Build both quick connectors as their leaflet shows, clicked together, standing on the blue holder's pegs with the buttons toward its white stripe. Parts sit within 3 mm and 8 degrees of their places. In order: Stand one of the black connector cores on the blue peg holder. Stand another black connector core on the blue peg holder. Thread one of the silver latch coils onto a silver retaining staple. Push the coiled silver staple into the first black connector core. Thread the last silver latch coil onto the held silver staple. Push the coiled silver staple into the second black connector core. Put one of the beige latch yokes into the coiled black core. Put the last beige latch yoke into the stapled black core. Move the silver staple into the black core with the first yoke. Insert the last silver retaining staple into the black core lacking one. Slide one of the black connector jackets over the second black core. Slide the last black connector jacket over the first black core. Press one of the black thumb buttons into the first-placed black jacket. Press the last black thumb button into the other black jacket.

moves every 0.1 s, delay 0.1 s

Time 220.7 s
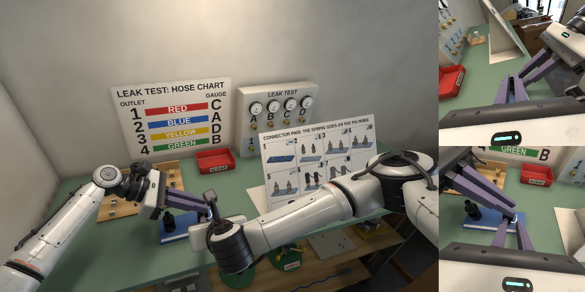C535 R491630350482569570597501525025e573560317 L489621354585552514516500401012e416588271

hold
hold
hold
hold
hold
R500500501499500500500
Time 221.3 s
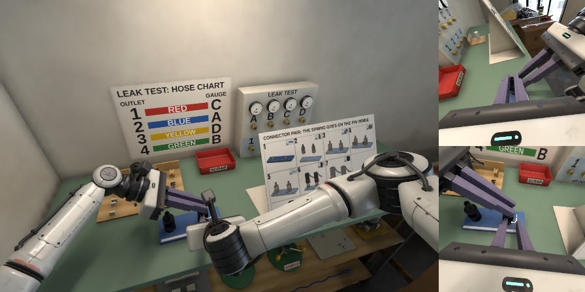C535 R491630350483569571597501523025e572560317 L489621354585552514516500401012e416588271

hold
R500500501
hold
hold
hold
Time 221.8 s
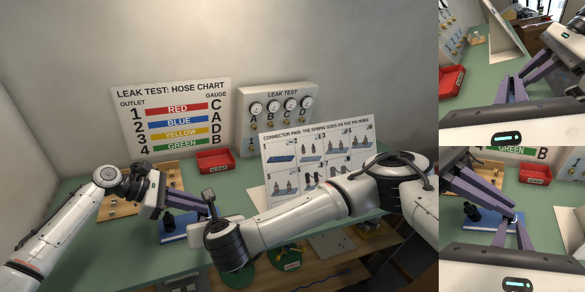C535 R491630350483569570597501523025e572560317 L489621354585552514516500401012e416588271

hold
hold
R500500500498498499500
R500499501497496499500
R501499501497494499500
R501500501498494500500
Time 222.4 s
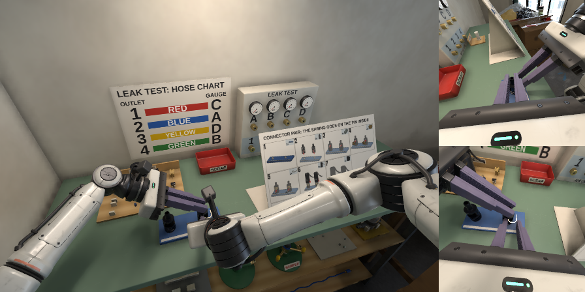C535 R491630350481572567596501527025e575558317 L489621354585552514516500401012e416588271

R501500501498493500500
R501499501498492499500
R501499501499493499500
R501500500499493500500
R501500501500492500500
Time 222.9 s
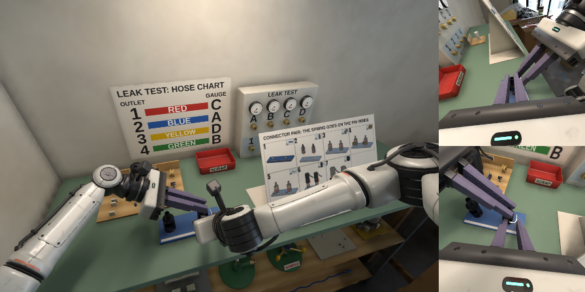C535 R492630351473574562592500539025e581554316 L489621354585552514516500401012e416588271

R501500501500492500500
R501500501500493500500
R501500501500494500500
hold
R500500501500499500500
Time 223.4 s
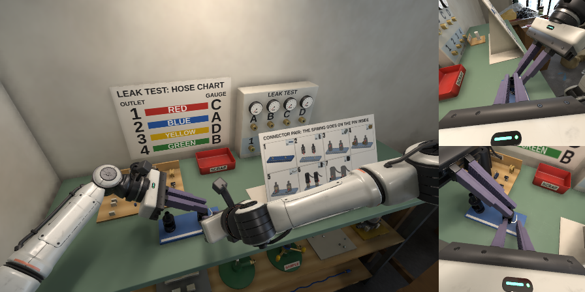C535 R492630351466574558586500550025e585553315 L489621354585552514516500401012e416588271

hold
hold
hold
hold
hold
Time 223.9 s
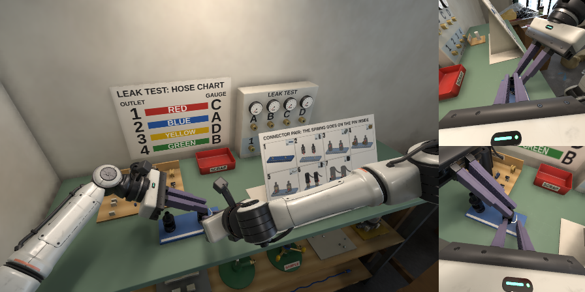C535 R492630351465574558586500551025e586552315 L489621354585552514516500401012e416588271

hold
R500500501
hold
hold
hold
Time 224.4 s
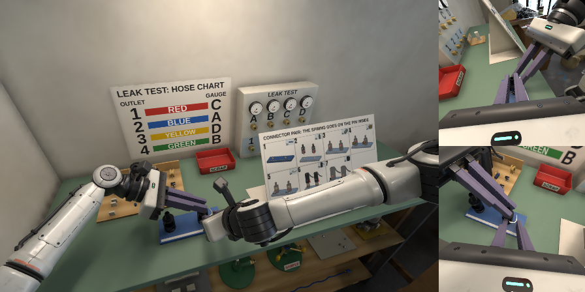C535 R492630352465574558586500551025e586552315 L489621354585552514516500401012e416588271

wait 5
R499500500
R499500501
hold
R499500500
R499500500
hold
R499500500
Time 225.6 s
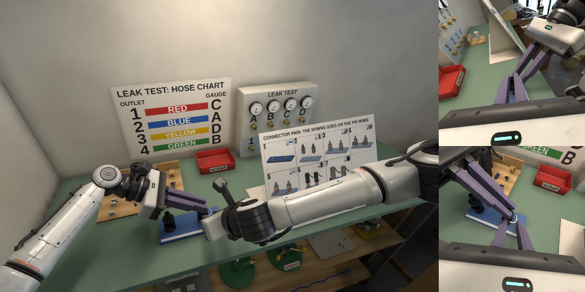C535 R492630352465574558586500551025e585552315 L489621354585552514516500401012e416588271

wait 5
R499500500500498500500
hold
R501500501500498500500
R501500501500498500500
R501500501500498500500
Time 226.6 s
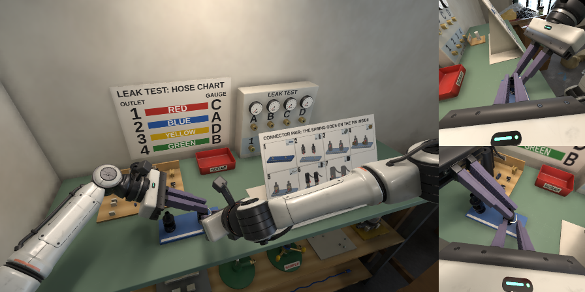C535 R492630352463574557584501554025e586552314 L489621354585552514516500401012e416588271

R501500501500498500500
R500500500500497500500
R500500500
R500500500500498500500
R500500500500497500500
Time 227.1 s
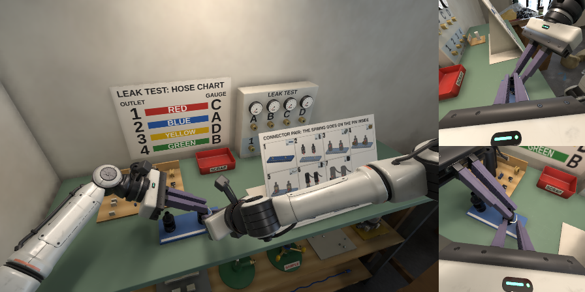C535 R492630352461574555582500557025e587551314 L489621354585552514516500401012e416588271

hold
R500500501500498500500
hold
hold
hold
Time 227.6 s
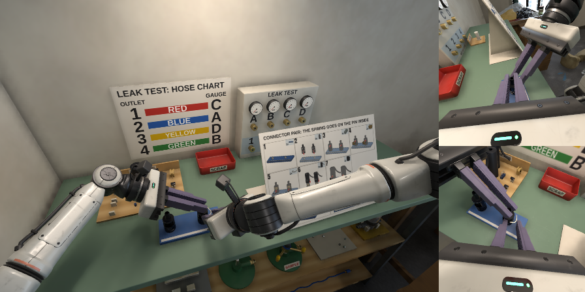C535 R492630352459574553580500560025e588550314 L489621354585552514516500401012e416588271

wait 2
R501501498501502501500
R502501495501505501500
R501501493501506501500
R501500493502507501500
R501501491502509501500
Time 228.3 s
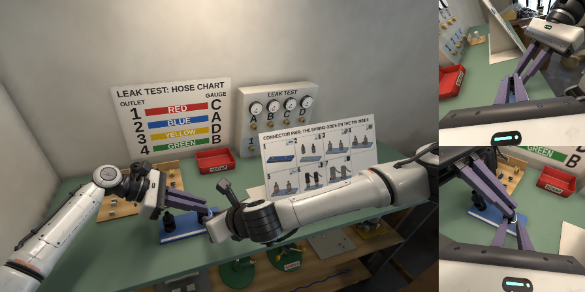C535 R492630350462572558584501554025e587554314 L489621354585552513516500401012e416588271

R501501488503511501500
R500501486503512501500e482511504
R500500487503512502500e474496509
R499497489503510501500e471489510
R497494492504508501500e473491508
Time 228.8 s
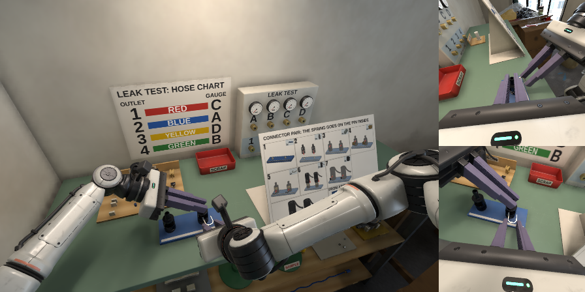C535 R493631344472569567593501538025e579557316 L489621354585552513516500401012e416588271

R495492494504506501500e478496505
R494491497503505501500
R494492502502503501500
R495494506502502500500
R497496508
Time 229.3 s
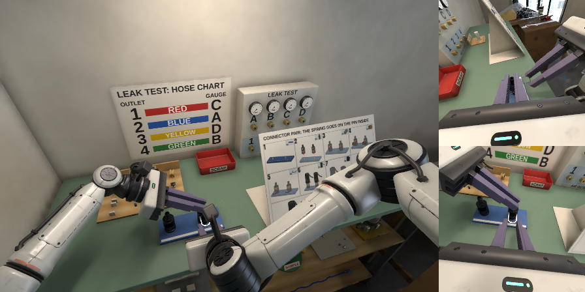C535 R490626342479563574596501527025e568555318 L489621354585552514516500401012e416588271

R498499508
R499500508
R499500508
R499500506
R499500504
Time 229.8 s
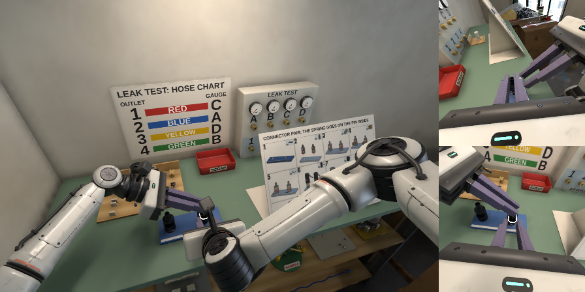C535 R489626347479563575596500526025e568554319 L489621354585552514516500401012e416588271

R499500503
R500500503
R500500504
R500500504
hold
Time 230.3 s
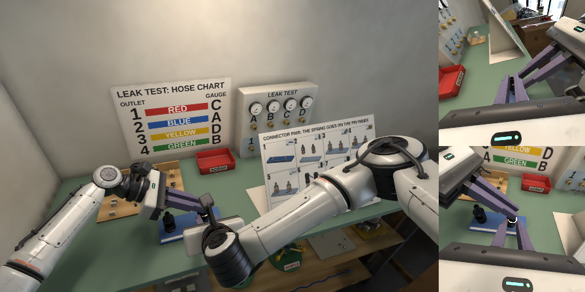C535 R489626349479563575596500527025e569554319 L489621354585552514516500401012e416588271

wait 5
R500499499
hold
hold
R501499500
hold
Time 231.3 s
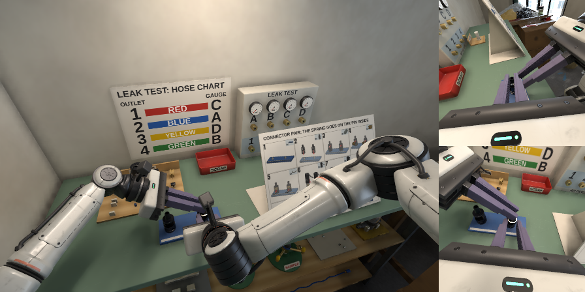C535 R489625349479563575596500527025e569553319 L489621354585552514516500401012e416588271

R500499500
R500499500
hold
hold
hold
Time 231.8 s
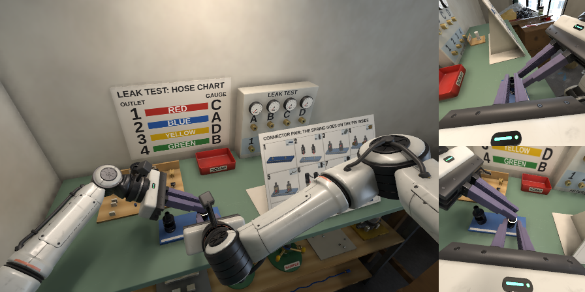C535 R489625349479563575596500527025e569553319 L489621354585552514516500401012e416588271

hold
R501500499
hold
R500500499
R500500499
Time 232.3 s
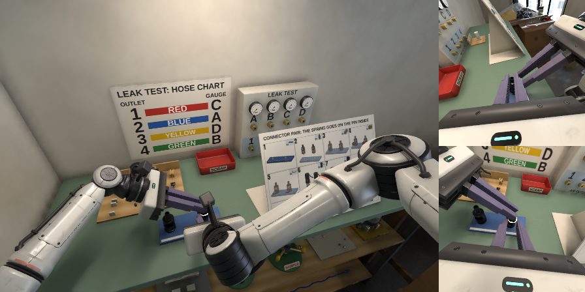C535 R489625348479563575596500527025e569553319 L489621354585551513516500401012e416588271

R500500498
hold
R500500499
R500500499
hold
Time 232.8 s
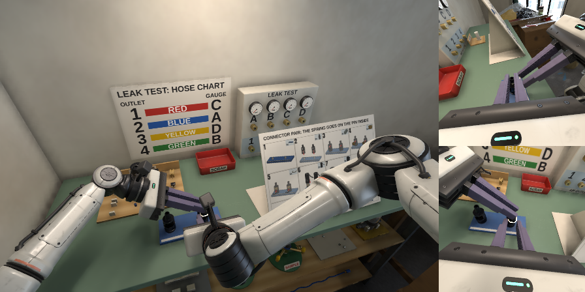C535 R489625348479563575596500527025e569553319 L489621354585552513516500401012e416588271

hold
hold
hold
hold
R500500499
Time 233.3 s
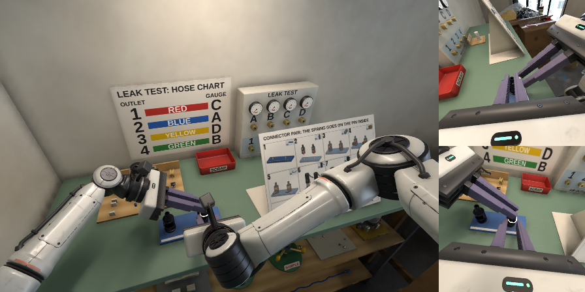C535 R489625348479563575596500527025e569553319 L489621354585552513516500401012e416588271

hold
hold
hold
R500500499
hold
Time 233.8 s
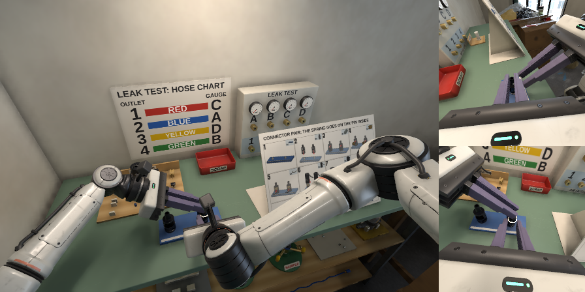C535 R489625347479563575596500527025e569553319 L489621354585552514516500401012e416588271

hold
hold
hold
hold
hold
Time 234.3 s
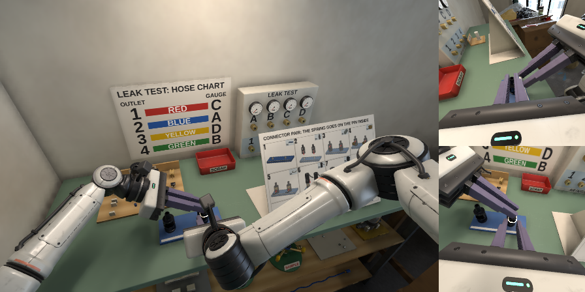C535 R489625347479563575596500527025e569554319 L489621354585552514516500401012e416588271

hold
R500501500
R500501501
R499501502
R499500503
hold
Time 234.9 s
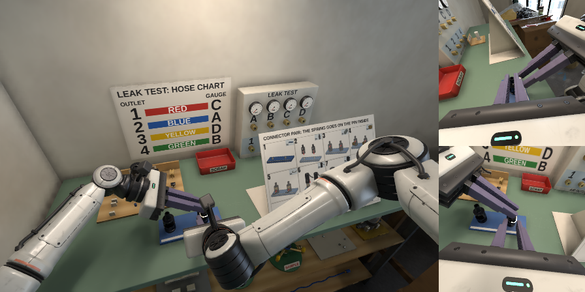C535 R489625348479563575596500527025e569554319 L489621354585552514516500401012e416588271

R500500502
R500499502
R501499501
R501499500
hold
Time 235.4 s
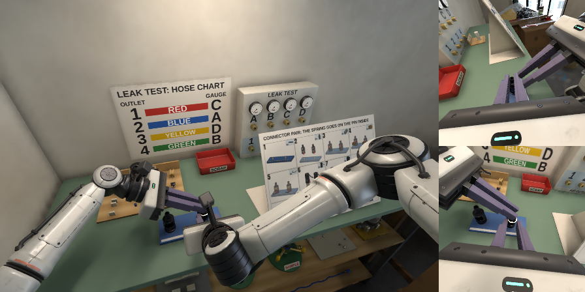C535 R489625348479563575596500527025e569553319 L489621354585552513516500401012e416588271

R501499500
hold
hold
hold
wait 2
R500500499
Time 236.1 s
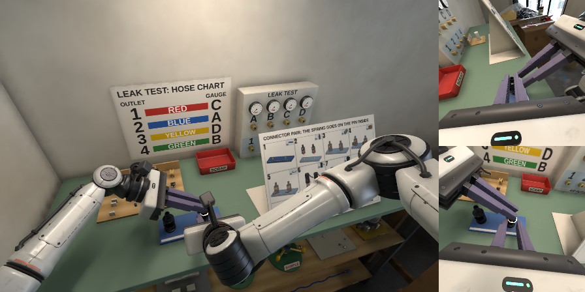C535 R489625348479563575596500527025e569553319 L489621354585551514516500401012e416588271

hold
hold
R500499499
hold
hold
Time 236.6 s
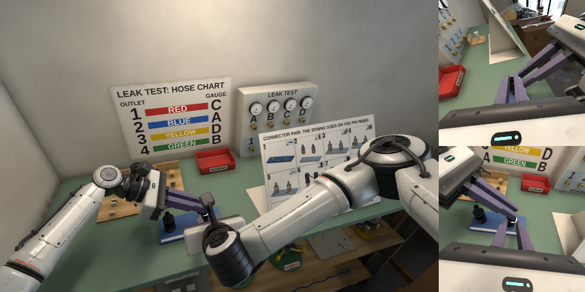C535 R489625348479563575596500527025e569553319 L489621354585551513516500401012e416588271

hold
hold
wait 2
R500501500
hold
R499501500
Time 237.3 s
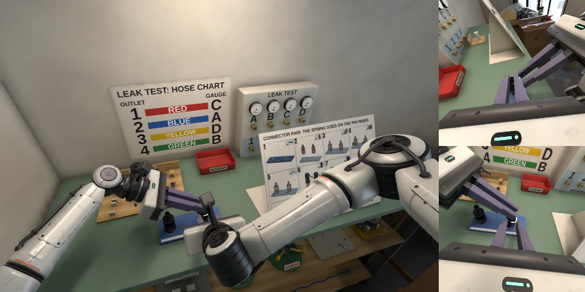C535 R489625348479563575596500527025e569553319 L489621354585552514516500401012e416588271

R499501501
hold
R500500502
hold
R501499501
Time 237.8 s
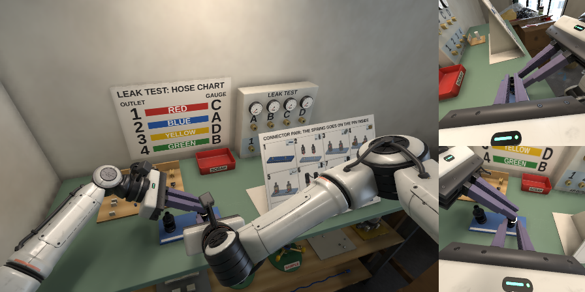C535 R489625349479563575596500527025e569553319 L489621354585552514516500401012e416588271

R501499500
hold
R500499500
hold
hold
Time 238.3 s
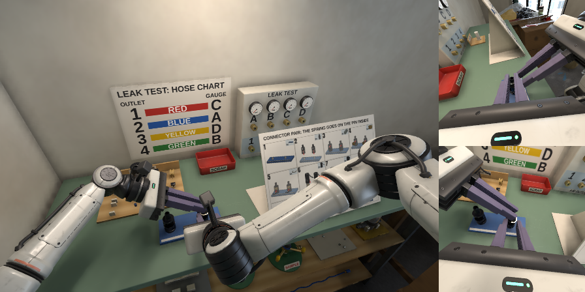C535 R489625349479563575596500527025e569553319 L489621354585552514516500401012e416588271

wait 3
R500500499
hold
R500500498
hold
R501500499
hold
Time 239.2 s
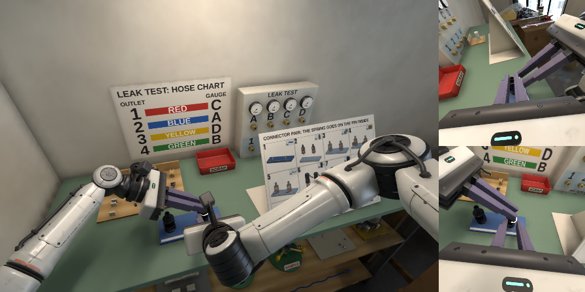C535 R489625348479563575596500527025e569553319 L489621354585552513516500401012e416588271

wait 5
R500500499
hold
hold
hold
hold
R500500499
